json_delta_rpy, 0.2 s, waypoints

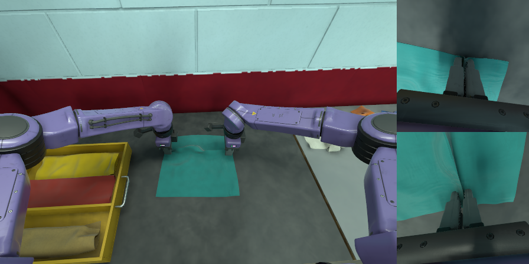R 520 -146 14, 0 0 -100, 100 -7 0, 9. L 536 98 14, 0 0 -100, 100 -7 0, 7. Base. Head -3 52. Camera 125 -3 643, 62 -3 -78, -5 -100 0

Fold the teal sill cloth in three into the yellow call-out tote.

{"right": {"position": {"x": 0.6, "y": 0.4, "z": -1.2}, "rotation": {"roll": 0.1, "pitch": 0.0, "yaw": 0.0}}, "left": {"position": {"x": -0.1, "y": -1.6, "z": -2.2}, "rotation": {"roll": -0.1, "pitch": 0.1, "yaw": 0.0}, "grip": 0.09}, "head": {"pan": -0.1, "tilt": 0.0}}
